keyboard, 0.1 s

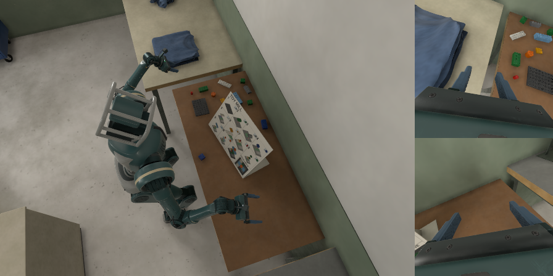R 227 1315 240, 88 48 1, 2 -1 -100, 110. L -240 1366 1183, 65 71 27, 39 0 -92, 54. Base. Camera 1503, -1 90 43, 100 2 0

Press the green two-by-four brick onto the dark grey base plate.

B 7 -14 -0.6
